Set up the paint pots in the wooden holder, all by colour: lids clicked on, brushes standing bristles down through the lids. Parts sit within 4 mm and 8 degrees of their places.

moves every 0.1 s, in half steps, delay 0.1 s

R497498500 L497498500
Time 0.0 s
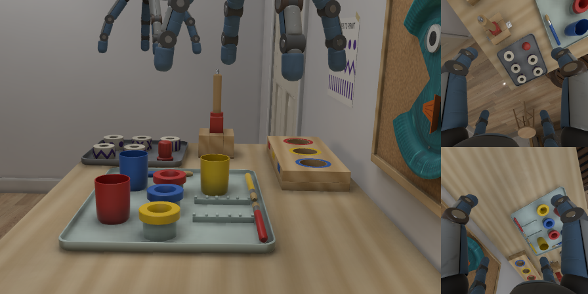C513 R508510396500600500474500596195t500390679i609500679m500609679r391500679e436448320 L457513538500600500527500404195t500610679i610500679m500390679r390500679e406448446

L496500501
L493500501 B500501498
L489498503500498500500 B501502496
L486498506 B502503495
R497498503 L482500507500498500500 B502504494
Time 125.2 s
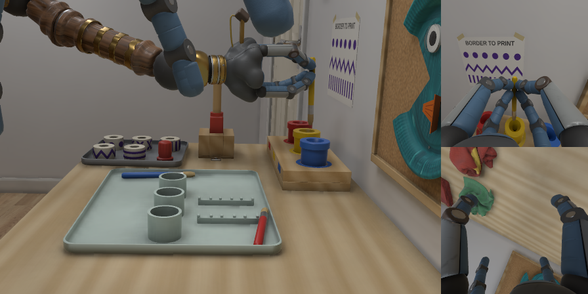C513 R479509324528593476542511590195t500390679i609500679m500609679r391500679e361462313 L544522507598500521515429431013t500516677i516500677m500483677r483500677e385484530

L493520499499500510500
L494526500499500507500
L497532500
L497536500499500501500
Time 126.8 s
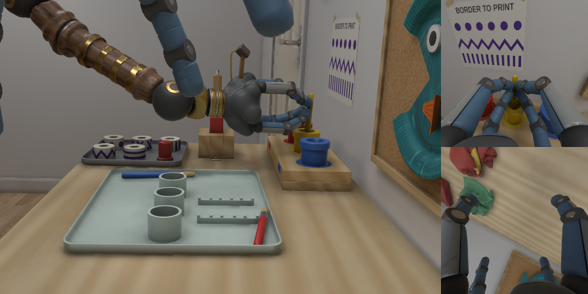C513 R479509324528593476542511590195t500390679i609500679m500609679r391500679e361462313 L543542507598505521518429432012t500515677i515500677m501484677r484501676e390485525

hold
L493496501499500499500
L493494501
L494498503499500499500t500499499i497500499m500502499r502499499
L497504500t500499500
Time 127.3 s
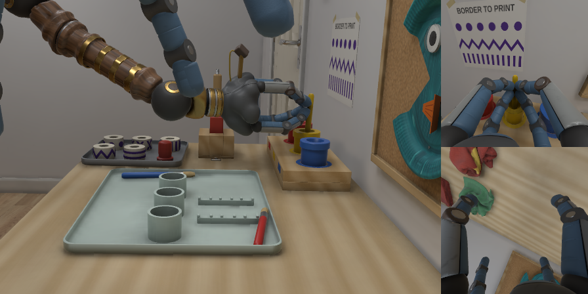C513 R479509324528593476542511590195t500390679i609500679m500609679r391500679e361462313 L542541507598505521518429432010t500515677i513500676m500485676r486500675e390485525

L496502499t500501501i501500501m500499501r499500501
L494500500t500505502i507500502m500495502r494500503
L494498503t500512502i514500503m500488503r488500503
L496498501r489500502
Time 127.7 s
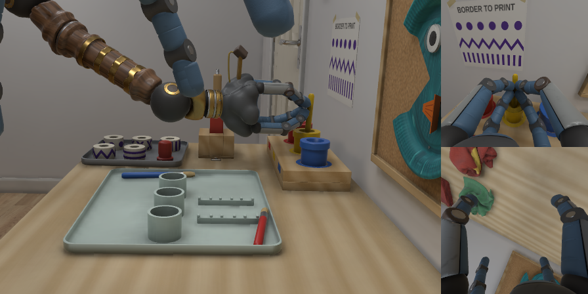C513 R479509324528593476542511590195t500390679i609500679m500609679r391500679e361462313 L542542507598505521518428433012t500516677i514500676m500484676r484500676e390485525

hold
hold
hold
L494498500m500499500
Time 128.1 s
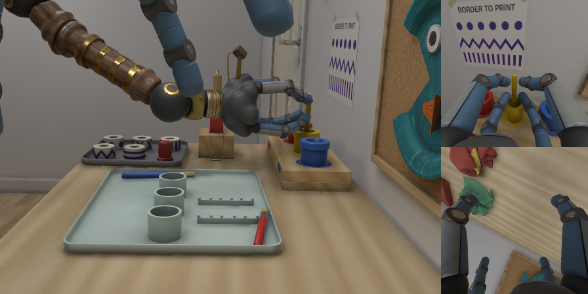C513 R479509324528593476542511590195t500390679i609500679m500609679r391500679e361462313 L542542507598505521518428433033t500526679i526500679m500474679r474500678e390485525

L480498497
L465496496
L450494493
L446494492
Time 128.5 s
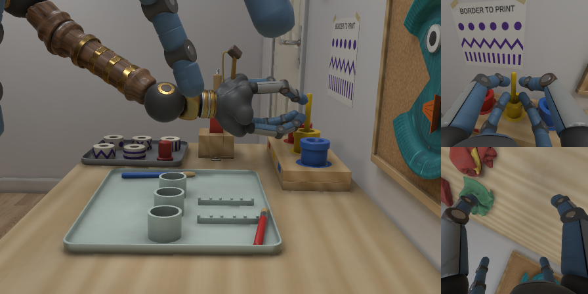C513 R479509324528593476542511590195t500390679i609500679m500609679r391500679e361462313 L538542506598505520518428433034t500526679i526500679m500473679r474500678e387485527

L465496493
hold
L499500499
hold
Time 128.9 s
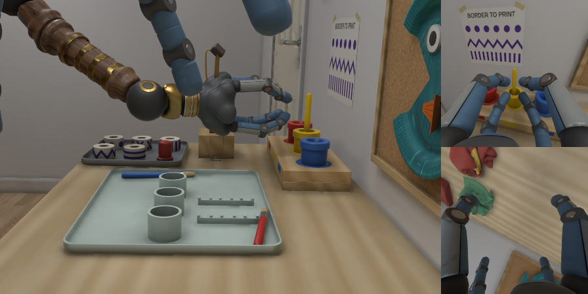C513 R479509325528593476542511590195t500390679i609500679m500609679r391500679e361462313 L530541504598505520518428433034t500526679i526500679m500473679r474500678e382484531

hold
hold
hold
hold
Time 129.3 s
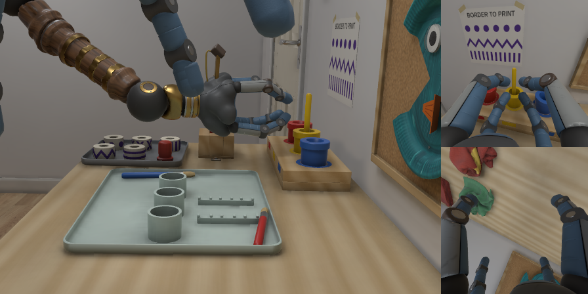C513 R479509324528593476542511590195t500390679i609500679m500609679r391500679e361462313 L530542504598505521518428433034t500526679i526500679m500473679r474500678e382484531

L499498501
hold
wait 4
L496488501482498504500
L492476500460496512500t500501500i501500500m500499500r499500500
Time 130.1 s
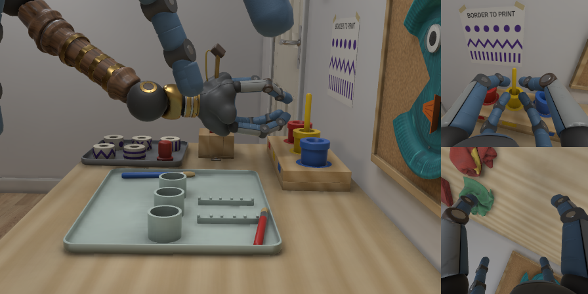C513 R479509324528593476542511590195t500390679i609500679m500609679r391500679e361462313 L530542504598506521518427434034t500526679i526500679m500473679r474500678e382484531

L483470497445492516500
L474472492435490517500t500501500i501500500e466492523
L463478486432486517500e470490524
L450488485432480517500e469492520
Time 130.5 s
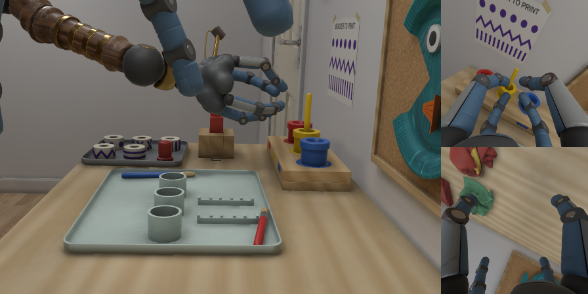C513 R479509324528593476542511590195t500390679i609500679m500609679r391500679e361462313 L526536503594526520531409473035t500527679i527500679m500472679r473500678e375483536

L442496482434476519500e470496513
L438502481435472520500e472496509
L439504479438468520500
L440504481442466522500
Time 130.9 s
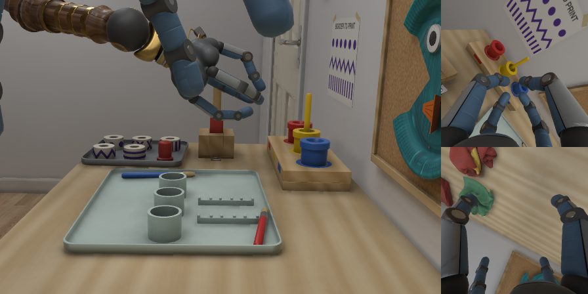C513 R479509324528593476542511590195t500390679i609500679m500609679r391500679e361462313 L513536498585549518544414527036t500528679i527500679m500472679r473500678e367481540

L442506482442462522500
L442506482444458523500
L442506482448456524500
L443508483451452524500
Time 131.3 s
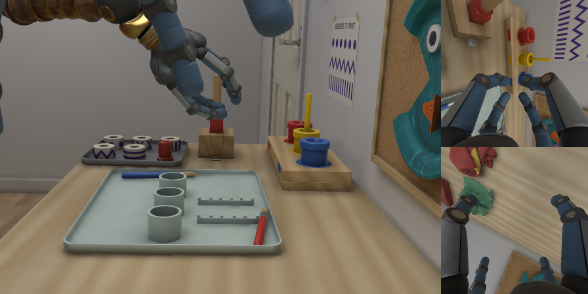C513 R479509324528593476542511590195t500390679i609500679m500609679r391500679e361462313 L499538493571569515540444572036t500528679i527500679m500472679r473500678e361481537

L443508483454448524500
L443508483455446526500
L443508483459444527500
L443508483463442529500
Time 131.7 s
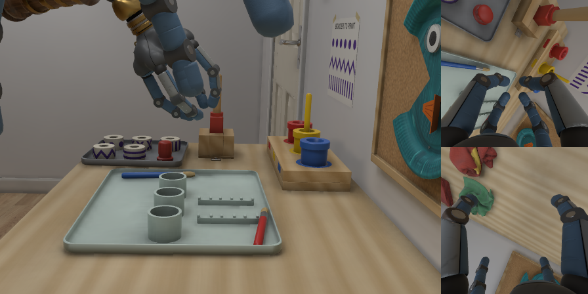C513 R479509324528593476542511590195t500390679i609500679m500609679r391500679e361462313 L486540489552585510512480597036t500528679i527500679m500472679r473500678e357483531

L443506483466440529500
L442508485471440530500
L445510485475438528500
L448512485479436530500
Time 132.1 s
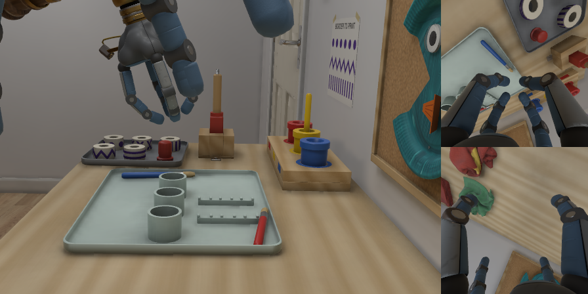C513 R479509324528593476542511590195t500390679i609500679m500609679r391500679e361462313 L473542484529595505469504595036t500528679i527500679m500472679r473500678e357485523

L453518488482434533500
L459524490486436531500
L467528493492450526500
L473530496496466518500
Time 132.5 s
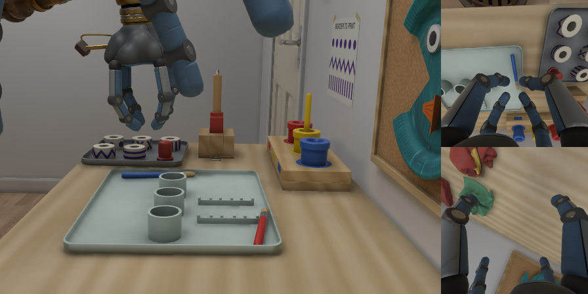C513 R479509324528593476542511590195t500390679i609500679m500609679r391500679e361462313 L462546480507600501428504569036t500528679i527500679m500472679r473500678e360487516

L477538497497484511500
L480544497499496504500
L487544499e497498511
L493540501
